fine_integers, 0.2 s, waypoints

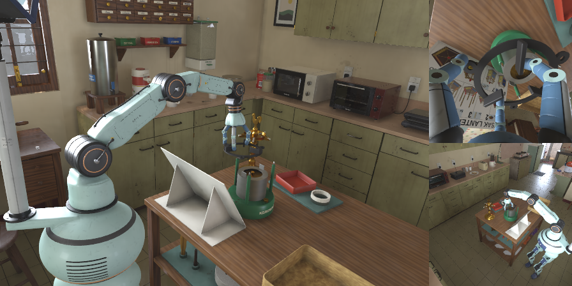R 299 -596 282, -14 -8 -99, -80 -58 16, 103, tips 0 -69 146, 44 22 148, -52 29 147. Base. Camera -1024 -188 846, 90 -21 -38, -20 -98 5
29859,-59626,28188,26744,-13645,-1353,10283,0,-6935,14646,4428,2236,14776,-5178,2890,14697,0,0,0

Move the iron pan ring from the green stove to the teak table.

34129,-56664,26988,27232,-12572,-1270,8772,-100,-4035,14746,3028,1236,14576,-2678,-110,14197,-5,-5,-3
